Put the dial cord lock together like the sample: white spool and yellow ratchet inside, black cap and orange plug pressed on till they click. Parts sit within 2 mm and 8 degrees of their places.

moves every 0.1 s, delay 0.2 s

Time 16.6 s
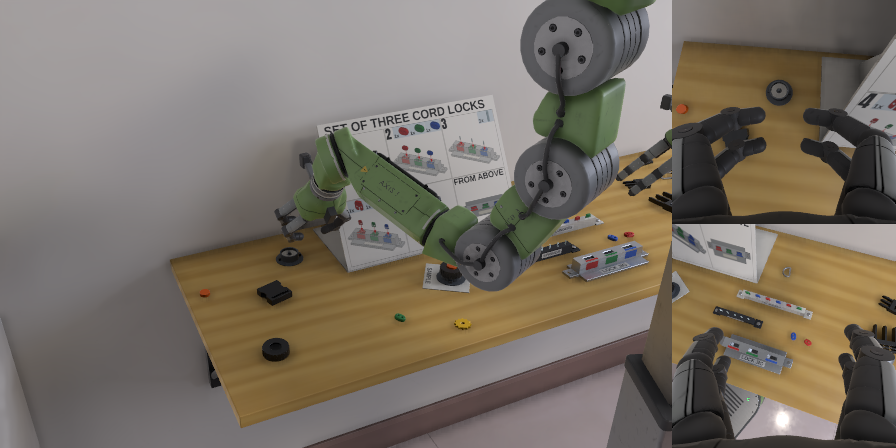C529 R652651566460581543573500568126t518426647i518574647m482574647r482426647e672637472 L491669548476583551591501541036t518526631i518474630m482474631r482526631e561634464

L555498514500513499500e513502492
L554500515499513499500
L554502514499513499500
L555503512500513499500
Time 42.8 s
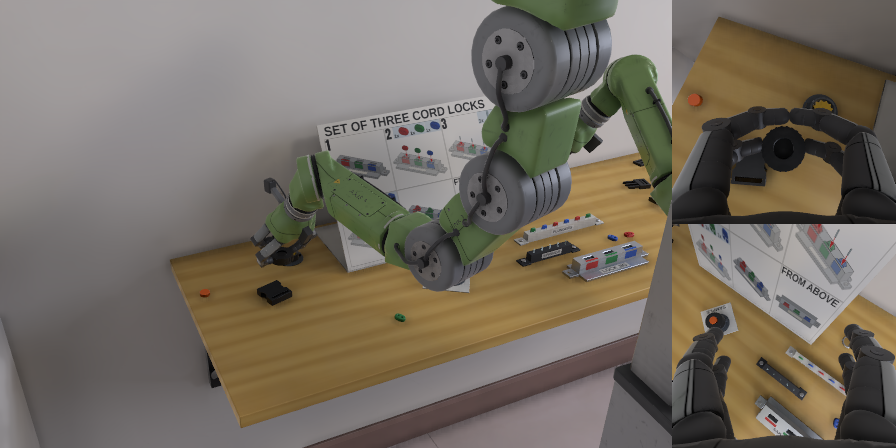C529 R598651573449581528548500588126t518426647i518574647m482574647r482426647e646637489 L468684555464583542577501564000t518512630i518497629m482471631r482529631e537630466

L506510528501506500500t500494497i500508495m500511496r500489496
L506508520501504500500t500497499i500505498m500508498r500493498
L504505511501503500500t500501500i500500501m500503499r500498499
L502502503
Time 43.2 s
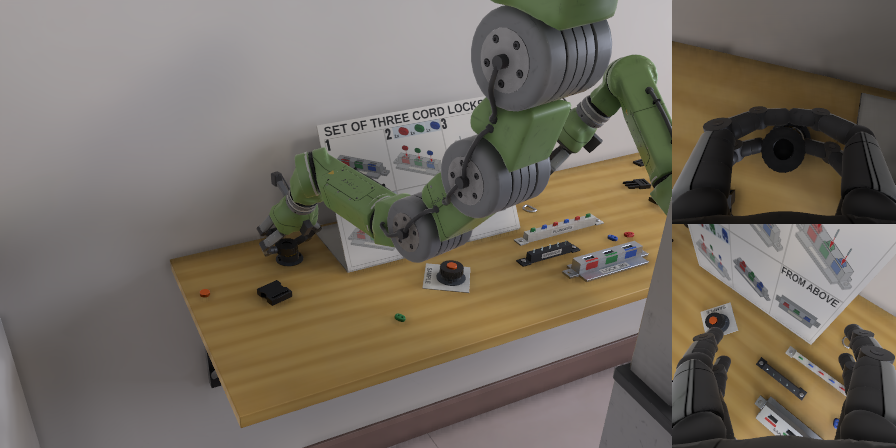C529 R598651573449581528548500588126t518426647i518574647m482574647r482426647e646637489 L470689568468583545582500557000t518510629i518499629m482472630r482528630e533626476

hold
Li500500499m500503499
Lt500497499i500503498m500505498r500495498
Lt500495498i500506496m500509497r500490497
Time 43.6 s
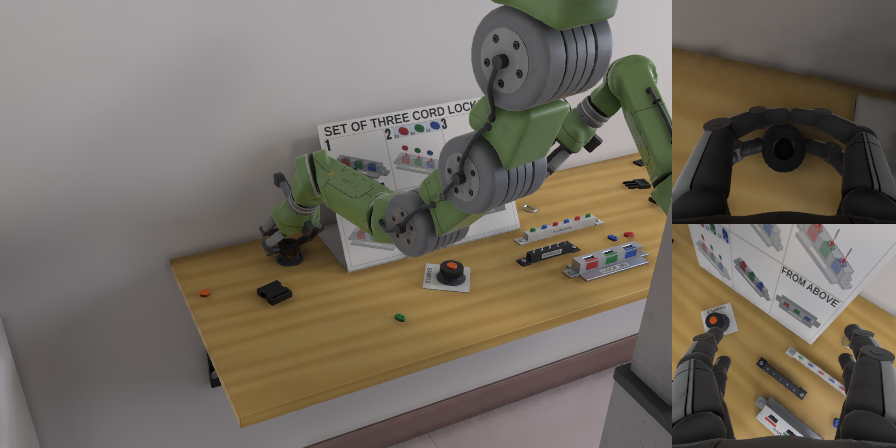C529 R598651573449581528548500588126t518426647i518574647m482574647r482426647e646637489 L471689569469583546583500556000t518511630i518498629m482472630r482529630e533626476

Lt500494497i500507495m500510496r500489496
Lt500499500i500501500m500503500r500497500
Lt500501500
L500500500i500499500
L500501500i500500499m500503499r500497499
L500502500t500499500i500501500
L501503499t500496499i500505498m500507498r500493498
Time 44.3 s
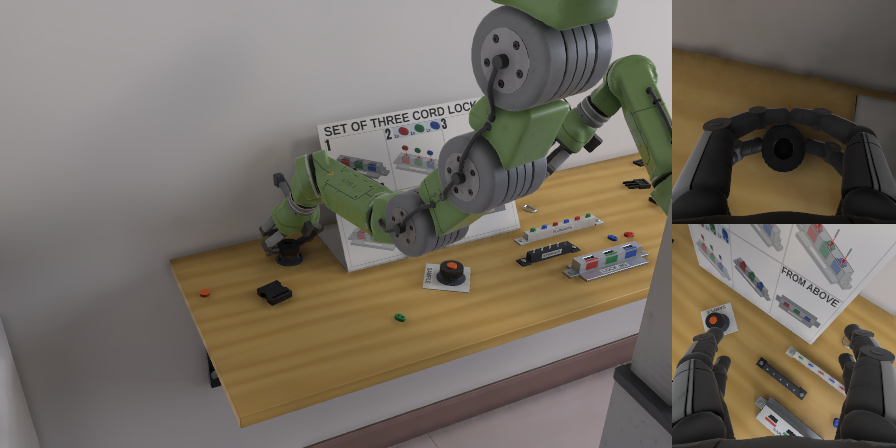C529 R598651573449581528548500588126t518426647i518574647m482574647r482426647e646637489 L471690569469583546583500556000t518512630i518498629m482471631r482529631e533625476

L501503499t500494497i500508495m500511496r500489496
L501503499t500496498i500506497m500509497r500492497
Lt500500499i500501500m500503499r500498499
Lt500501500i500499500
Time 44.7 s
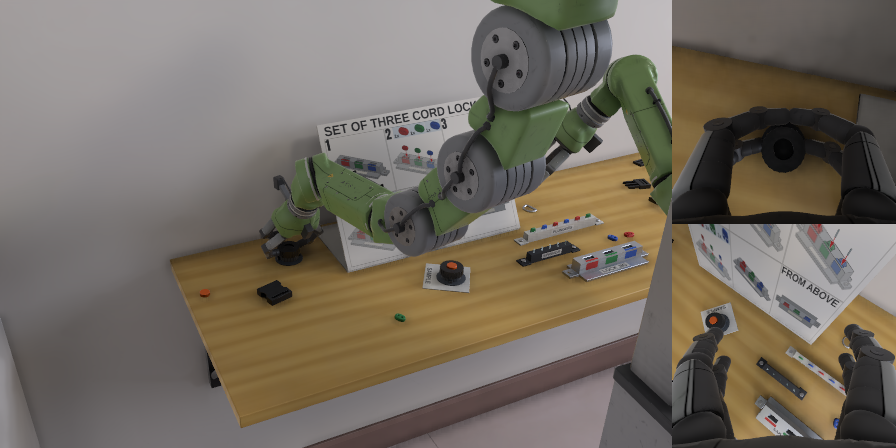C529 R598651573449581528548500588126t518426647i518574647m482574647r482426647e646637489 L471692569469583546583500556000t518510630i518499629m482472630r482528630e532625477

hold
Li500500499
Lt500498499i500503499m500505499r500495499
Lt500499499i500501499
Lt500507501i500490502m500501500r500498500
Lt500518503i500476504m500497502r500503502
Lt500521503i500470503m500495502r500505502
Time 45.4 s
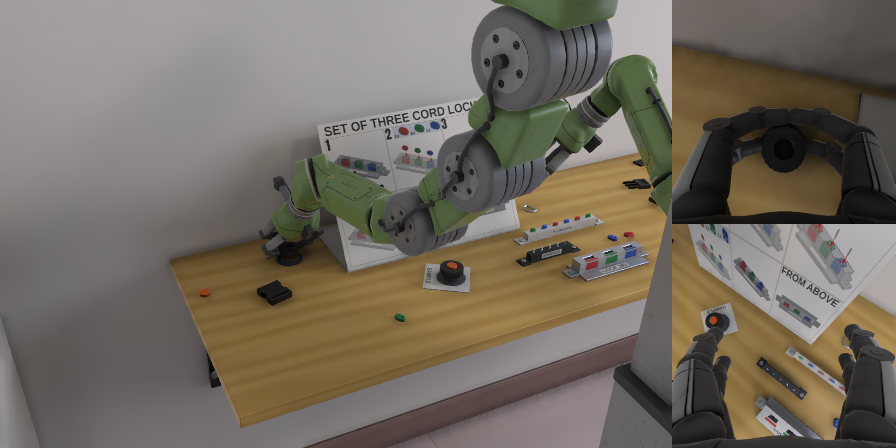C529 R598651573449581528548500588126t518426647i518574647m482574647r482426647e646637489 L471692569469583546583500556000t518513630i518496629m482472631r482529630e532625477

Lm500495502r500505502
Lr500503501
L500497499m500499500r500501500
L500493499
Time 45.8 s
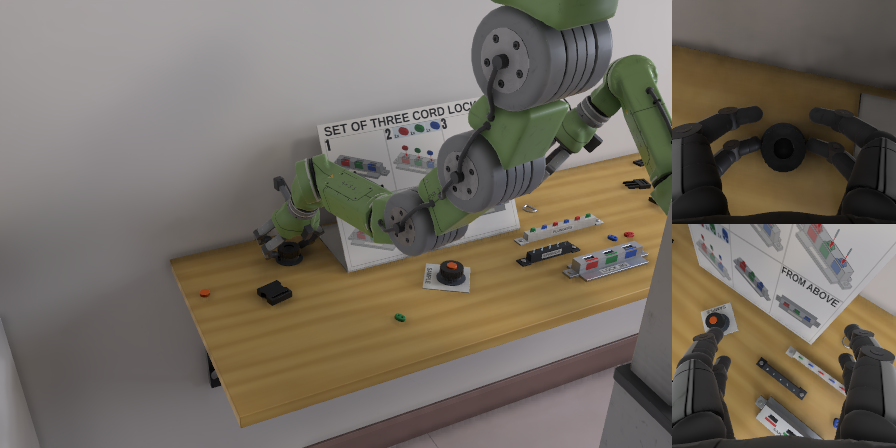C529 R598651573449581528548500588126t518426647i518574647m482574647r482426647e646637489 L471692569469583546583500556049t518533633i518468632m482467633r482534633e532625477

L501490499
L501487499
L501488499
L500493499
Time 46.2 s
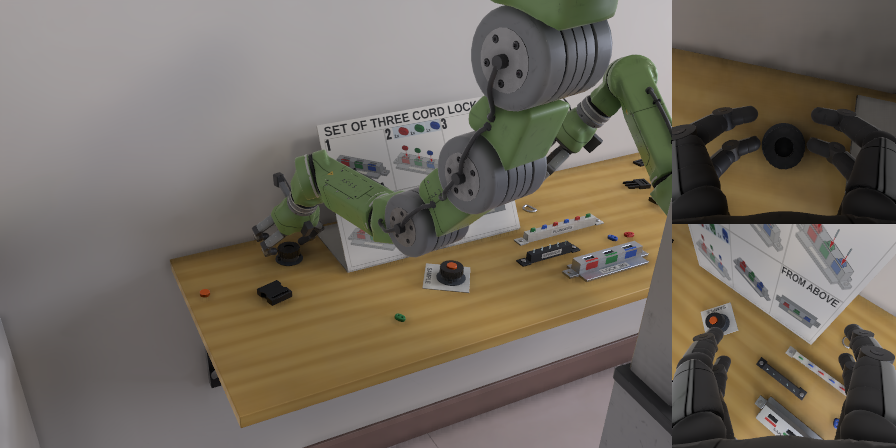C529 R598651573449581528548500588126t518426647i518574647m482574647r482426647e646637489 L471688569469583546583500556052t518534633i518466632m482467633r482534632e533625476

L500497500
L500498500
hold
hold
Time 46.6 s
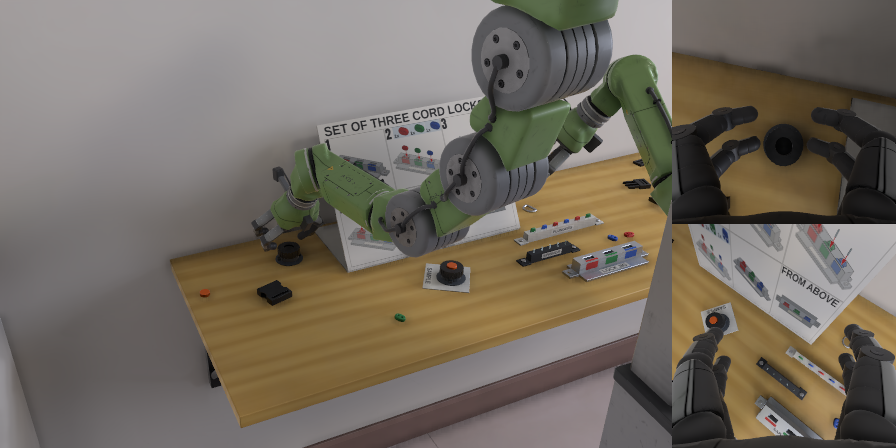C529 R598651573449581528548500588126t518426647i518574647m482574647r482426647e646637489 L471686569469583546583500556052t518534633i518466632m482467633r482534632e533625476

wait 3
L501499499
hold
hold
L502499499t500497498i500502498m500502498r500497498
L502499498t500491498i500508498m500508498r500492498
L502500498t500488498i500512498m500512498r500488498
Lt500500499i500502499m500501499r500499499
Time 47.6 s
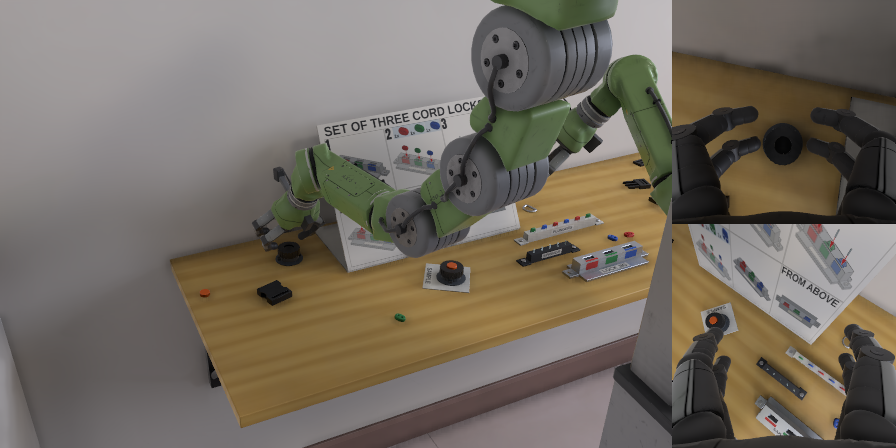C529 R598651573449581528548500588126t518426647i518574647m482574647r482426647e646637489 L471686569469583546583500556046t518530631i518469631m482469631r482531631e533626476

Lt500496498i500508498m500507497r500492498
L500500499t500497500i500504500m500504500r500496500
Lt500498500i500503500m500504500r500497500
Lt500497499i500505498m500506498r500495498
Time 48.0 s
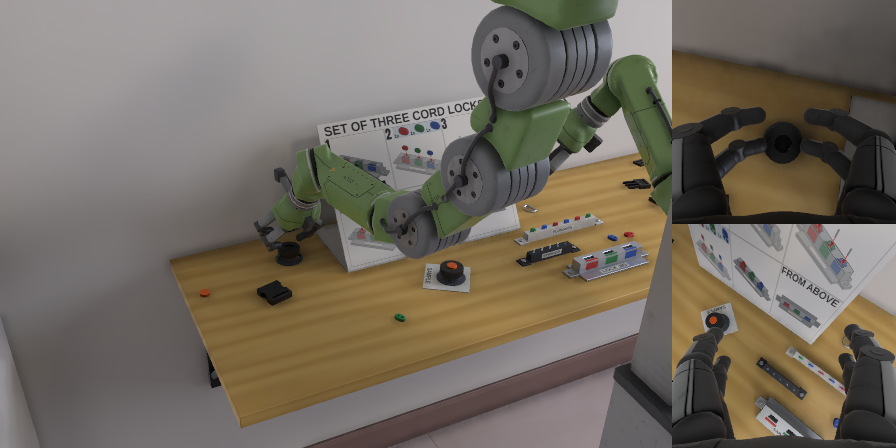C529 R598651573449581528548500588126t518426647i518574647m482574647r482426647e646637489 L471687569469583546583500556030t518524630i518478629m482477629r482523630e533626476

Lt500498501i500501501m500501501r500499501
L501500499t500499500i500503500m500502500r500497500
L501502499t500500501i500499502m500498502r500501502
L501504499
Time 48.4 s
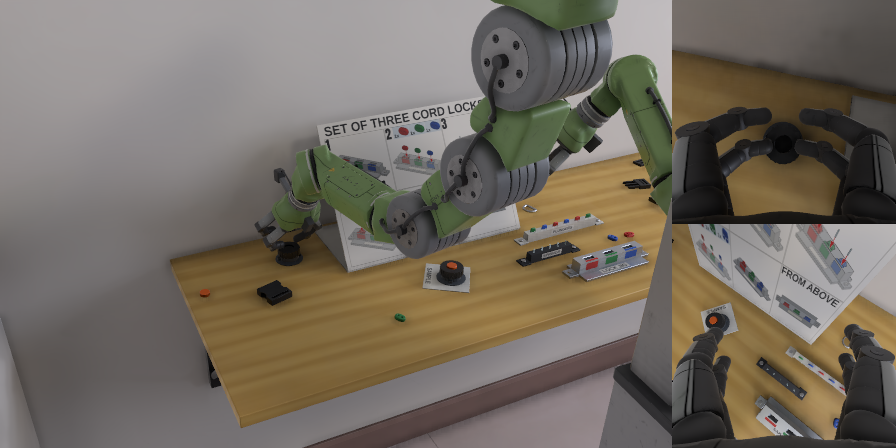C529 R598651573449581528548500588126t518426647i518574647m482574647r482426647e646637489 L471687569469583546583500556025t518521630i518480630m482480630r482520630e533626476

L500506500
L500507499i500499500r500501500
L501510498
L501513498
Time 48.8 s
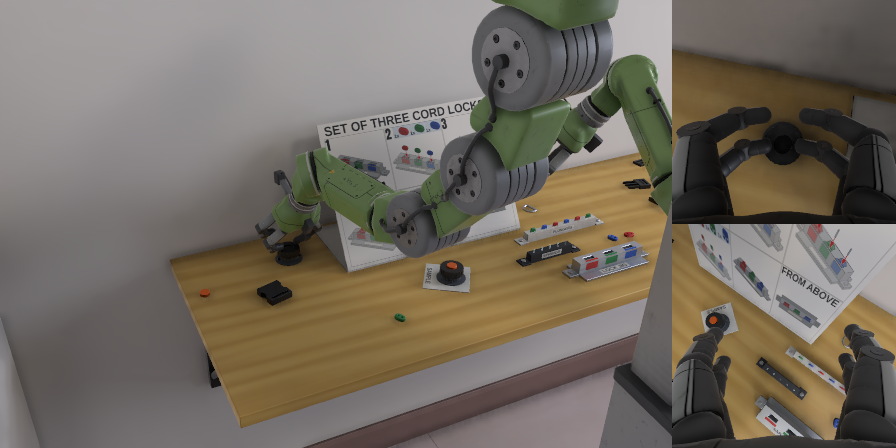C529 R598651573449581528548500588126t518426647i518574647m482574647r482426647e646637489 L471688569468583547583500556026t518522631i518480631m482480630r482520630e533625476

L502516498r500501502
L502517497
L502517497m500499504
Lr500502504
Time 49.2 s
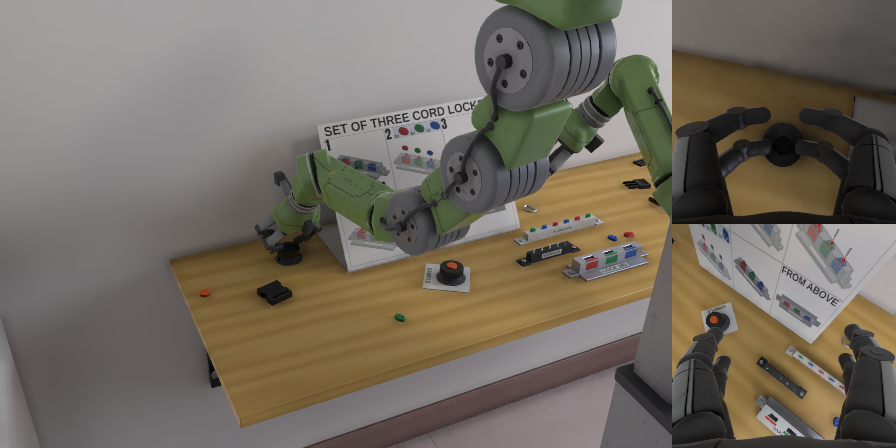C529 R599651572448581528548500588126t518426647i518574647m482574647r482426647e646637489 L471689569468582547583500556027t518522631i518479631m482479628r482520628e532625477

hold
Lm500499505r500503505
L502515496
L502511496m500499506r500503506
L502507497
L501502497m500498505r500504505
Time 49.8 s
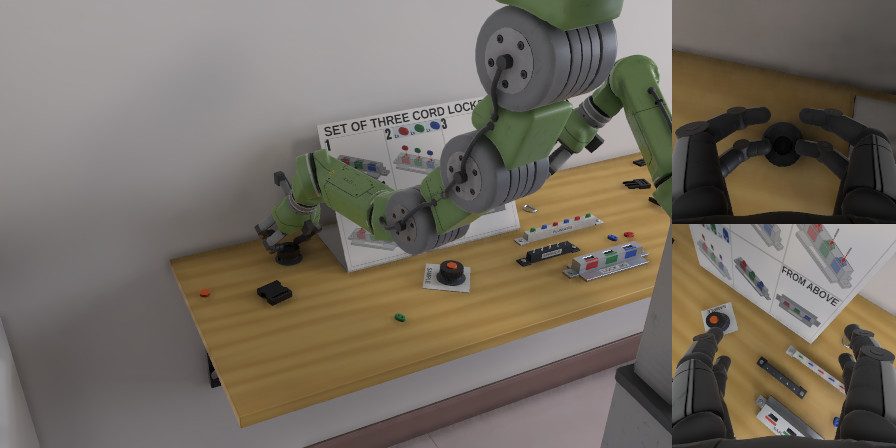C529 R599651572448581528548500588126t518426647i518574647m482574647r482426647e646637489 L471689569468583547583500556027t518522631i518479631m482479629r482520629e532625477

L501497498
L501492498m500497503
L501488499m500497502
L501484499m500500498r500499498
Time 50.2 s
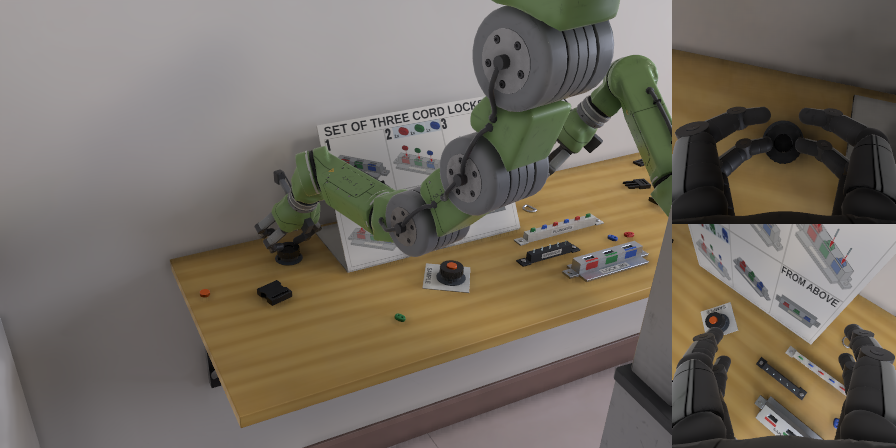C529 R598651573449581528548500588126t518426647i518574647m482574647r482426647e646637489 L471688569469583546583500556027t518522631i518479631m482479633r482522633e533626476

L501484498m500501497r500498497
L501490499m500501497r500498497
Lr500499498
hold
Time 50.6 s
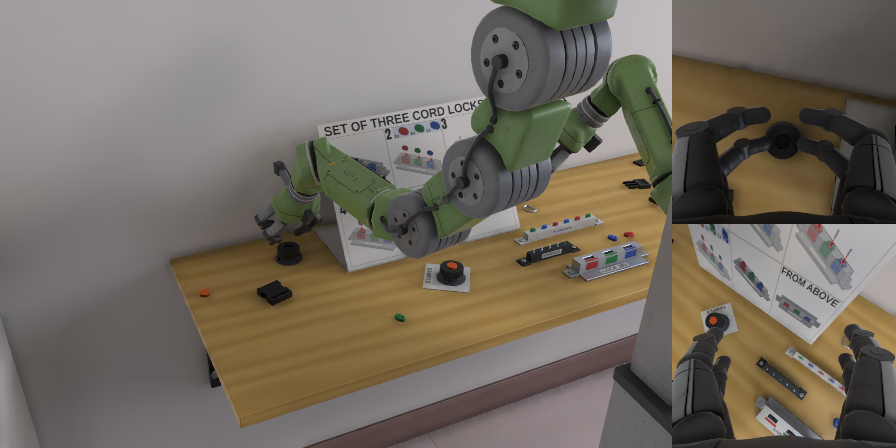C529 R598651573449581528548500588126t518426647i518574647m482574647r482426647e646637489 L471682569469583546583500556027t518522631i518479631m482479632r482522632e534625475

hold
L491499491500498500500
L481499483500495500500
L472498476501493501500
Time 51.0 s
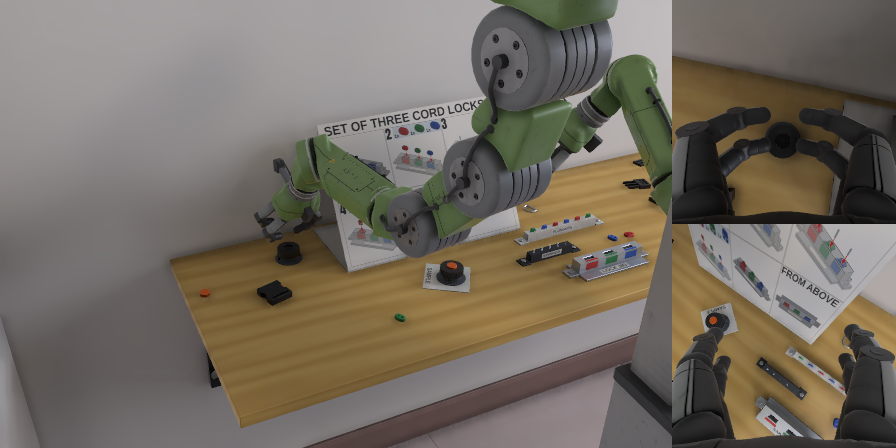C529 R598651573449581528548500588126t518426647i518574647m482574647r482426647e646637489 L471682569469583546583500556027t518522631i518479631m482479631r482521631e533625475

L466498471501492501500
L462498467501491501500
L460498466501490501500
L460499466500490501500
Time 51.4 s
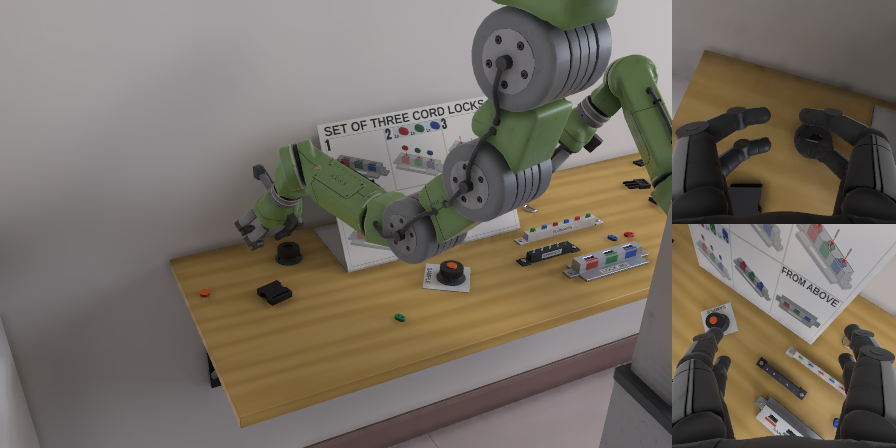C529 R598651573449581528548500588126t518426647i518574647m482574647r482426647e646637489 L458681558463582544576500565027t518522631i518479631m482479631r482521631e530626471

L461501466500490501500
L465505469500491501500
L471508474500493501500
L478509481500495501500
